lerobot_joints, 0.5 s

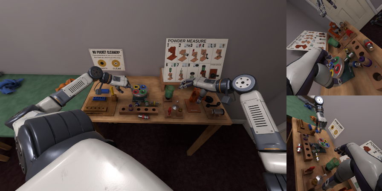R joints 58 2 -46 68 82 -69 -46, 577 149 1056, 0 34 -94, -1 94 34, 96, tips 15 -12 123, 21 106 124, 4 106 125, -13 107 122, -28 104 102. L joints -30 56 34 101 103 -56 -72, 435 488 963, 36 -3 -93, -64 72 -27, 34, tips 15 -13 125, 15 -79 126, 6 -43 74, -10 -40 66, -21 -39 60. Torso joints 772. Base. Head 42 47. Camera 109 53 1484, 51 46 -73, 67 -74 0
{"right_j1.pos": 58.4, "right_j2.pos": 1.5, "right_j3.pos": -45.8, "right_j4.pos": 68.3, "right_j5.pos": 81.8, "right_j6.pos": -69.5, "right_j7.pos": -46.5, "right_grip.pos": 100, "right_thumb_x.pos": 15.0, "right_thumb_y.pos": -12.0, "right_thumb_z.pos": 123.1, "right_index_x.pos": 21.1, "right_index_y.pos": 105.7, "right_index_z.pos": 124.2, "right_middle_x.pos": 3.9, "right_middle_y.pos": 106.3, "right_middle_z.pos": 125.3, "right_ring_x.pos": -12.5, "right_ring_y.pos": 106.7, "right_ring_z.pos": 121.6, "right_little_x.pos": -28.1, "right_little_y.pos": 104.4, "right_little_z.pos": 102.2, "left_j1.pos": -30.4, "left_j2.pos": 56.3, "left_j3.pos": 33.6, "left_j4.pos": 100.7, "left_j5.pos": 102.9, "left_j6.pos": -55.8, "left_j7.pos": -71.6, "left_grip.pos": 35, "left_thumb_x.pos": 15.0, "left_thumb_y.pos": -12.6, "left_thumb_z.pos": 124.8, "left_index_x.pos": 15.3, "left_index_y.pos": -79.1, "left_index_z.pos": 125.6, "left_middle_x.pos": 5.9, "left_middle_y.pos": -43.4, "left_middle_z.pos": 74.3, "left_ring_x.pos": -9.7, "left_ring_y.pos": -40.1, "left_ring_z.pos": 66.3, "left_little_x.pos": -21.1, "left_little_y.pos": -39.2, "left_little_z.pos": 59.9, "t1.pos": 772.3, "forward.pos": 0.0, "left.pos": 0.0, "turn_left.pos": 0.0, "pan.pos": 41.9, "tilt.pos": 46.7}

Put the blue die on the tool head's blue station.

{"right_j1.pos": 58.3, "right_j2.pos": 1.5, "right_j3.pos": -45.8, "right_j4.pos": 68.3, "right_j5.pos": 81.8, "right_j6.pos": -69.4, "right_j7.pos": -46.5, "right_grip.pos": 100, "right_thumb_x.pos": 14.9, "right_thumb_y.pos": -12.0, "right_thumb_z.pos": 123.1, "right_index_x.pos": 21.1, "right_index_y.pos": 105.6, "right_index_z.pos": 124.3, "right_middle_x.pos": 3.9, "right_middle_y.pos": 106.3, "right_middle_z.pos": 125.3, "right_ring_x.pos": -12.6, "right_ring_y.pos": 106.7, "right_ring_z.pos": 121.6, "right_little_x.pos": -28.1, "right_little_y.pos": 104.3, "right_little_z.pos": 102.2, "left_j1.pos": -20.4, "left_j2.pos": 56.0, "left_j3.pos": 17.6, "left_j4.pos": 96.6, "left_j5.pos": 102.0, "left_j6.pos": -56.7, "left_j7.pos": -94.1, "left_grip.pos": 14, "left_thumb_x.pos": 14.9, "left_thumb_y.pos": -22.7, "left_thumb_z.pos": 123.6, "left_index_x.pos": 15.5, "left_index_y.pos": -68.6, "left_index_z.pos": 124.4, "left_middle_x.pos": 6.9, "left_middle_y.pos": -43.3, "left_middle_z.pos": 74.2, "left_ring_x.pos": -9.7, "left_ring_y.pos": -40.1, "left_ring_z.pos": 65.3, "left_little_x.pos": -21.1, "left_little_y.pos": -39.2, "left_little_z.pos": 58.9, "t1.pos": 772.9, "forward.pos": -0.2, "left.pos": 0.1, "turn_left.pos": 0.0, "pan.pos": 41.8, "tilt.pos": 46.7}
